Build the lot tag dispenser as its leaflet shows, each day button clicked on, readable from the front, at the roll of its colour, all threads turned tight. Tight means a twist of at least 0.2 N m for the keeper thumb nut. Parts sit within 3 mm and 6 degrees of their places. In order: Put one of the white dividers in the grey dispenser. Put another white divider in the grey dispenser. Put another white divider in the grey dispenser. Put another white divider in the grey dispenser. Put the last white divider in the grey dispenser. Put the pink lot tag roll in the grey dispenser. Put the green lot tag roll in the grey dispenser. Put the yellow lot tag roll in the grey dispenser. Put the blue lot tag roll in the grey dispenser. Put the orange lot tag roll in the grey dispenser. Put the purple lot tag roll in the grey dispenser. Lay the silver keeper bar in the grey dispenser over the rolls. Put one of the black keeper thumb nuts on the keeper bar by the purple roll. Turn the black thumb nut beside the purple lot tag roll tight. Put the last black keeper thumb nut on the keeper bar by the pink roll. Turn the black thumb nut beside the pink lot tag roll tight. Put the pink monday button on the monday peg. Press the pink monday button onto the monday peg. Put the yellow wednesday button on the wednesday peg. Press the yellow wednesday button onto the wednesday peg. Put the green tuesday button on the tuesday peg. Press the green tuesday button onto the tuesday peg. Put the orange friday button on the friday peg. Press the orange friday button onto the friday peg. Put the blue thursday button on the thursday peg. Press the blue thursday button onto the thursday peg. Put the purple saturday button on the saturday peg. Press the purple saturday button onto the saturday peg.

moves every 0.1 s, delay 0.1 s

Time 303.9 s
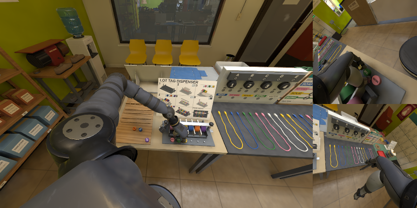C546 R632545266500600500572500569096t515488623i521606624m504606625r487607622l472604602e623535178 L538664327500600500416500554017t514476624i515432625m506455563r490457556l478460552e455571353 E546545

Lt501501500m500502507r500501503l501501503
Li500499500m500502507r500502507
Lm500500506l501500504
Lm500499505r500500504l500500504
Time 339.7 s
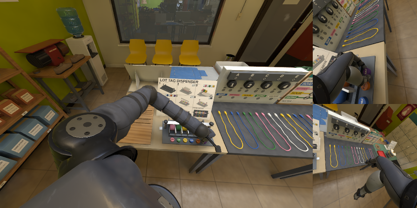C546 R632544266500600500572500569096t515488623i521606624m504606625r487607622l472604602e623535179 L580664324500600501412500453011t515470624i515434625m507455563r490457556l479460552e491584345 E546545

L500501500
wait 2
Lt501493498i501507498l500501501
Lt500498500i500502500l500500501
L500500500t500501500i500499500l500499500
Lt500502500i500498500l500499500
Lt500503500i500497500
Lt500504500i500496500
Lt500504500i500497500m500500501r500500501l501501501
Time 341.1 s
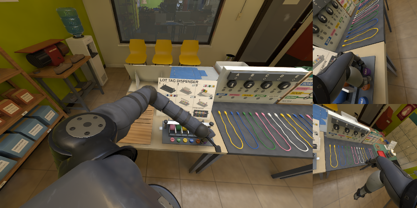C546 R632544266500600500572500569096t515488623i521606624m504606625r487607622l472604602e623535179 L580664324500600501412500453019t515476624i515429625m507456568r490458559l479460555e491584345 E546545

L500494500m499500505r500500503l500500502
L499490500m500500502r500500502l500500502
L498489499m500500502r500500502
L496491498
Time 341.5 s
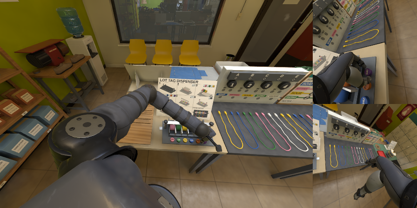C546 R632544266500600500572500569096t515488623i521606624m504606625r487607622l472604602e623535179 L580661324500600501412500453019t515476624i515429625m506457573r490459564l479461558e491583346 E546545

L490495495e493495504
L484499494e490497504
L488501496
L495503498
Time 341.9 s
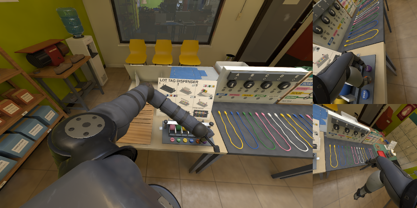C546 R632544266500600500572500569096t515488623i521606624m504606625r487607622l472604602e623535179 L575659322500600501412500453019t515477624i515429625m506457574r490459566l479461559e488581347 E546545

L500505499
L501507500
L500507500
L499507500i500499500
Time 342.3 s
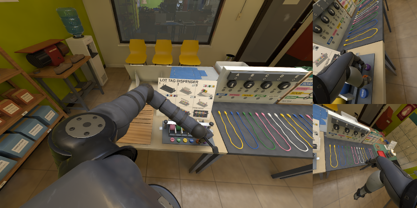C546 R632544266500600500572500569096t515488623i521606624m504606625r487607622l472604602e623535179 L575661322500600501412500453018t515477624i515430625m506457574r490459566l479461559e487582347 E546545

hold
hold
Li500498501
hold
L498503499t500505500i500492501
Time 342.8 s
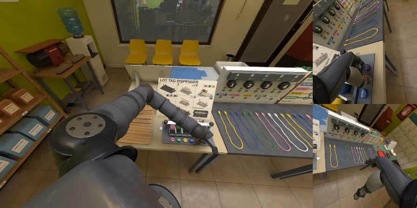C546 R632544266500600500572500569096t515488623i521606624m504606625r487607622l472604602e623535179 L576661322501600501412501453018t515477624i515431625m506457574r490459566l479461559e488583347 E546545

L498492499t500514500i500482500
L499476500t501518500i501474499
L496459503i500483499e493475510
L487454506500499500500t500508500i500495500e485471512
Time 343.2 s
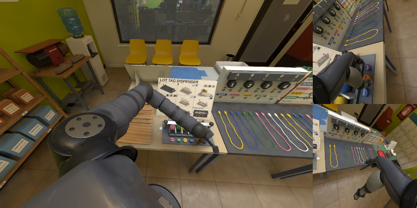C546 R632544266500600500572500569096t515488623i521606624m504606625r487607622l472604602e623535178 L575657322500600501412500453038t515488624i515414625m506457574r490459566l479461559e486580348 E546545

L472463512500496500500i500503501e471477512
L458478518499493501500i500504501e458485510
L451488522499492501500e450489507
L449492523500492500500e449489503
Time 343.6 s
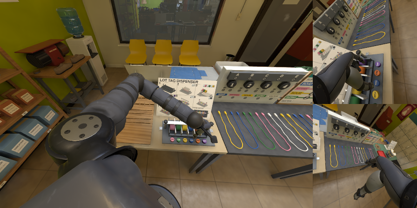C546 R632544266500600500572500569096t515488623i521606624m504606625r487607622l472604602e623535179 L564641327500600500414500448048t515496624i515410626m506457574r490459566l479461559e475571353 E546545

L449494522500493500500
L450494522500493500500
L450493522500492501500
L450494522500492501500
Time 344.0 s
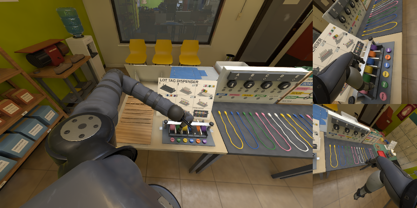C546 R632544266500600500572500569096t515488623i521606624m504606625r487607622l472604602e623535178 L542638337500600500421501439047t515496624i515411626m506457574r490459566l479461559e451566353 E546545

L450494522500492500500
L450494523500492500500
L450493522500493501500
L451493521500493501500
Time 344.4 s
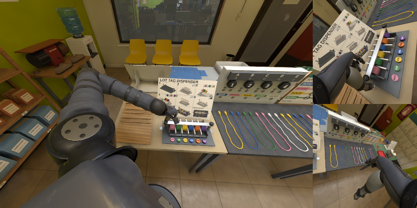C546 R632544266500600500572500569096t515488623i521606624m504606625r487607622l472604602e623535178 L521636346500600501429500430047t515496624i515411626m506457574r490459566l479461559e428562345 E546545

L456494519500493500500
L462495517500494500500
L470497514499495500500
L479498510500496500500
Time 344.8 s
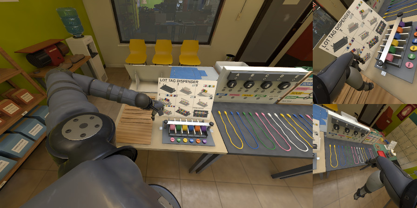C546 R632544266500600500572500569096t515488623i521606624m504606625r487607622l472604602e623535179 L502633355500600501436500423047t515496624i515411626m506457574r490459566l479461559e410556334 E546545

L489499505
hold
hold
hold
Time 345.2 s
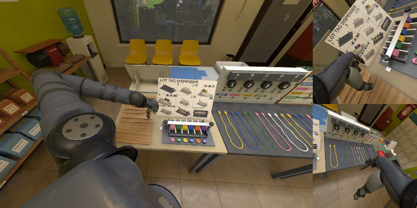C546 R632544266500600500572500569096t515488623i521606624m504606625r487607622l472604602e623535179 L496632357500600501439500421047t515496624i515411626m506457574r490459566l479461559e406554329 E546545

hold
L512502495500502500500t500496500i499503500
L526504489500504500500t500489500i499511500
L538506484500506501500t500489500i500511500
L545507481500508501500t500490500i500510500
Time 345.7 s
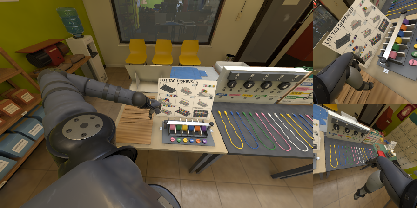C546 R632544266500600500572500569096t515488623i521606624m504606625r487607622l472604602e623535179 L502633355500600500436500423042t515492625i515414626m506457574r490459566l479461559e410556333 E546545

L548508479500508500500t500491500e545511531
L548508479500508500500t500493500i500506500
L548507479500509500500t500498500i500505500
L548509478500509500500i500502500
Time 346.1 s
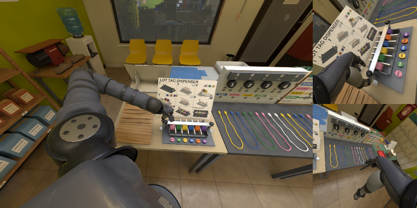C546 R632544266500600500572500569096t515488623i521606624m504606625r487607622l472604602e623535178 L521636347499600501428500431025t515480625i515424626m506457574r490459566l479461559e428561346 E546545

L549508479500508499500t501492498i501510498m500500499r500500499
L549507479500508499500t500498500i500502500m500499500r500500501e551510512
L548508479500508500500t501493499i501508499m500500499r500500499e553509508
L548508479500508500500t500502501i500497501m500500501r500500501e552510504
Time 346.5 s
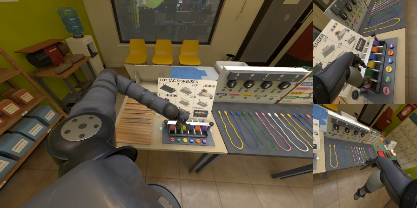C546 R632544266500600500572500569096t515488623i521606624m504606625r487607622l472604602e623535178 L542640337500600500420500441016t515475624i516432625m506457574r490459565l479461559e451567353 E546545

L547510479500508500500e550511500
L545513480500508499500i499496500l500500501e547512496
L537524483500506499500
L527534488500505499500t500501500
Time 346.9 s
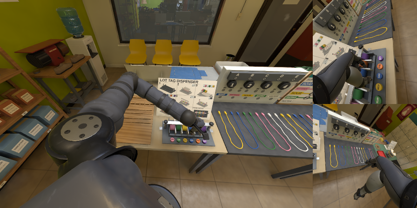C546 R632544266500600500572500569096t515488623i521606624m504606625r487607622l472604602e623535179 L562645329499600500413499451019t515477625i516430626m506457574r490459566l479461559e473571353 E546545

L515536494
L505533498
L500526500e504513495
L499519500500500500500
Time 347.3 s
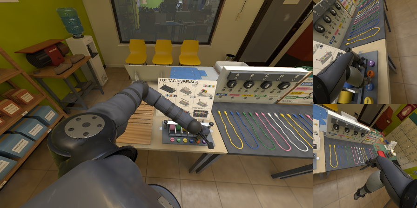C546 R632544266500600500572500569096t515488623i521606624m504606625r487607622l472604602e623535178 L570659325499600500411500455020t515477625i515429625m506457575r490459566l478461560e481580349 E546545

L499509500
L499503500
hold
Lm500499500
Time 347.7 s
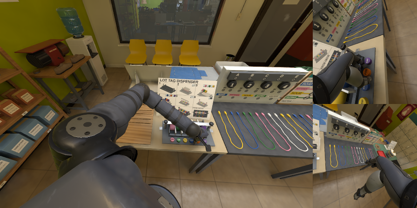C546 R632544266500600500572500569096t515488623i521606624m504606625r487607622l472604602e623535179 L570664325499600500411500455020t515477625i515429625m506457574r490459566l478461560e482583348 E546545

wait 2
Lt500491500i500508500
Lt500497500i500502500
Lt500491498i501508498m500500499r500500498l501500498
Lt501484496i502514496m500500497r500500497l501500497
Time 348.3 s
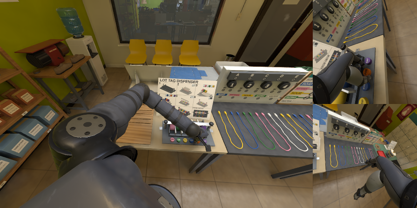C546 R632544266500600500572500569096t515488623i521606624m504606625r487607622l472604602e623535179 L570664325499600500411500455014t515473625i515433625m506456574r490459566l478461560e482583348 E546545

Lt502479494i503519494
Lm500500497r500500497l501500497
L500500501500499500500m500500497r500500497
L500500501500496500500m500500497l500500498
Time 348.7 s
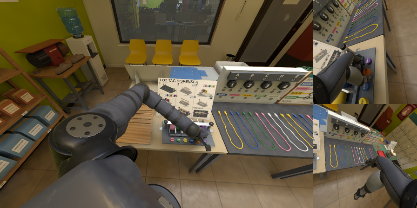C546 R632544266500600500572500569096t515488623i521606624m504606625r487607622l472604602e623535179 L570664325499600500411500454010t516471624i516436625m506456570r490460563l479461556e482582348 E546545

L500500500500495500500t500483495i501514496m500500497r500500497l500500498
L500500500500494500500t501481494i502516495m500500497l500500498
L500500501500494500500m500500497r500500497l500499498
L500500501500494500500m500500497r500499497l500499498
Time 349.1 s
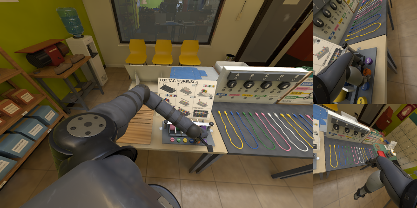C546 R632544266500600500572500569096t515488623i521606624m504606625r487607622l472604602e623535179 L570664325499600500415500448010t515471624i517436625m506456567r491460559l479461554e483584348 E546545

L500500501500494500500m500500497l500499498
L500500501500494500500
L500500501500496500500t504481494m500499498r499499499l500499499
L500500501500498500500
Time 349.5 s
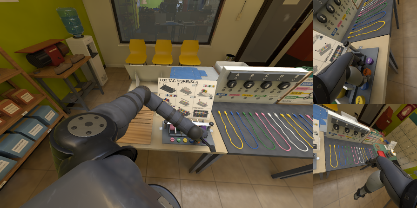C546 R632544266500600500572500569096t515488623i521606624m504606625r487607622l472604602e623535179 L570664325500600500419500441010t514471624i517436625m506456563r491459557l479459552e484585347 E546545

hold
L500500500i501516495r500498499
hold
hold
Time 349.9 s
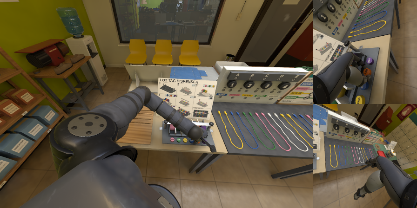C546 R632544266500600500572500569096t515488623i521606624m504606625r487607622l472604602e623535179 L570664325500600500420500440011t515471624i517436625m506455562r490457556l478459551e484586347 E546545

hold
hold
L500500500500498500500
L500500500500496500500
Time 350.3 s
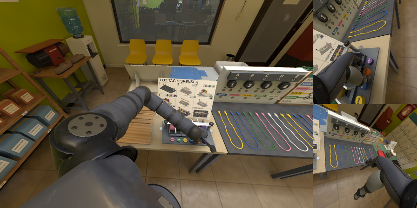C546 R632544266500600500572500569096t515488623i521606624m504606625r487607622l472604602e623535179 L570664325500600500420500440011t515471624i517436625m506455562r490457556l478459551e484586347 E546545

L500500500500495500500
L500500500500495500500t505481494
hold
hold
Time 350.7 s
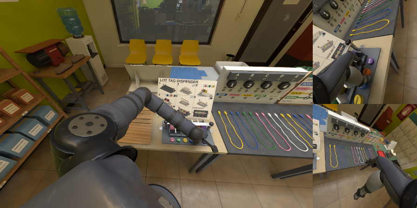C546 R632544266500600500572500569096t515488623i521606624m504606625r487607622l472604602e623535179 L570664325500600500424500435010t514471624i517436625m506455562r490457556l478459551e485587346 E546545

hold
hold
hold
hold
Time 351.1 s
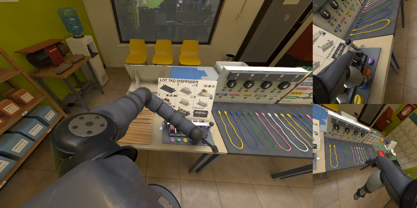C546 R632544266500600500572500569096t515488623i521606624m504606625r487607622l472604602e623535179 L570664325500600500424500435010t515471624i517436625m506455562r490457556l478459551e485587346 E546545

hold
Lt503490498i500508498
Lt499500500i500501500
Lt500502500i500499500
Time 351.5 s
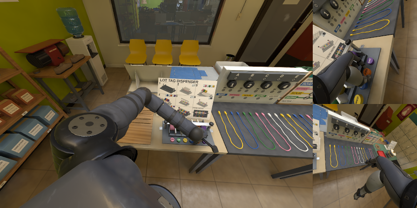C546 R632544266500600500572500569096t515488623i521606624m504606625r487607622l472604602e623535179 L570664325500600500424500435011t515471624i516435625m506455562r490457556l478459551e485587346 E546545

Lt500502500i501497500
Lt501503500i501496500
Lt500503500i500496500
Lt500503500i499499500m500500501
L500500500t500503500i499499500m500501505r500501502l501502503
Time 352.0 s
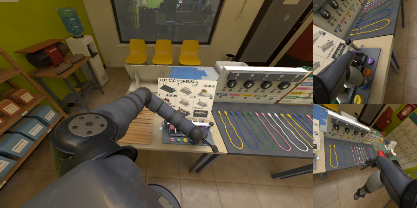C546 R632544266500600500572500569096t515488623i521606624m504606625r487607622l472604602e623535178 L570664325500600500424500435018t515475625i517430625m506455562r490457556l478459551e485587346 E546545

Li499499500m500502507r500502506l500502505
Lm500501509r500502504l500501504
L500500500i499499500r500502506l500500502
Li499499500m500499504r500501505l500500502
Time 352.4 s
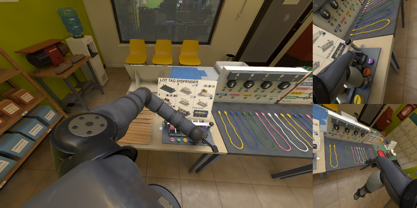C546 R632544266500600500572500569096t515488623i521606624m504606625r487607622l472604602e623535179 L570664325500600500424500435019t515477625i516430625m506457571r490459561l478460555e485587346 E546545

Lm500499503
hold
Lm500499503l501500502
L501493501t500508500i500492500r500500501
L501480501t500517500i500483500m500498503e500486506
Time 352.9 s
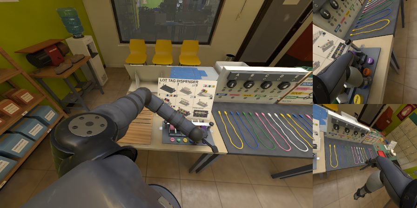C546 R632544266500600500572500569096t515488623i521606624m504606625r487607622l472604602e623535179 L570664325500600500424500435020t515478625i515429625m506457573r490460565l478461557e485587346 E546545

L498466502t500517500i500484500l500500501
L493456503m500500499
L483458507500499500500
L469469513500497500500
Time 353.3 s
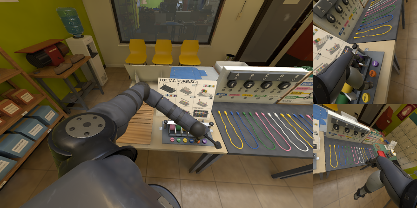C546 R632544266500600500572500569096t515488623i521606624m504606625r487607622l472604602e623535178 L569651326500600500424500435046t515494625i515412625m506456576r490460566l479461559e482580349 E546545

L457481519500496501500e457481510
L452488521500496501500
L452492521500497500500
L452493521500497500500
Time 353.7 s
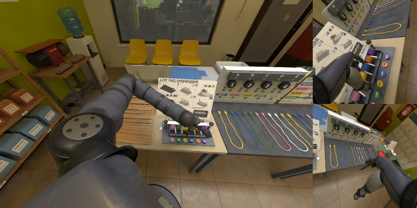C546 R632544266500600500572500569096t515488623i521606624m504606625r487607622l472604602e623535178 L553641333500600500428500431048t515496625i515411625m506456574r490460566l479461559e465572353 E546545

L452493521500496501500
L452493520500496501500
L452493520499497500500
L452492521499497500500
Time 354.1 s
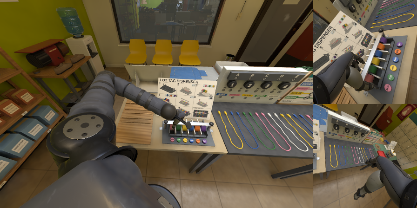C546 R632544266500600500572500569096t515488623i521606624m504606625r487607622l472604602e623535178 L532638342499600501432500427048t515496625i515411625m506456574r490460566l479461559e442567350 E546545

L452492521500496500500
L453493521500496500500
L457493519500497500500
L462494517500497500500
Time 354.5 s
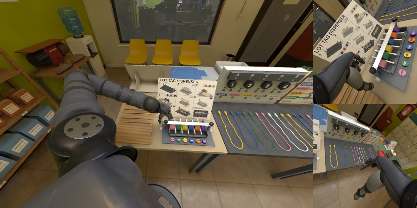C546 R632544266500600500572500569096t515488623i521606624m504606625r487607622l472604602e623535178 L512635351500600500435500424048t515496625i515411625m506456574r490460566l479461559e419560340 E546545

L468495514
L476496511500498501500
L485498507
hold
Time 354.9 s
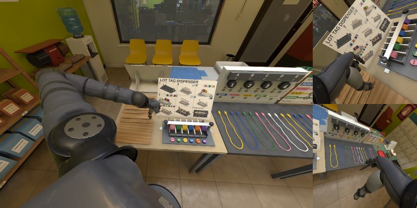C546 R632544266500600500572500569096t515488623i521606624m504606625r487607622l472604602e623535179 L498632357500600500438500422048t515496625i515411625m506456574r490460566l479461559e407554331 E546545

hold
hold
L500499500
hold
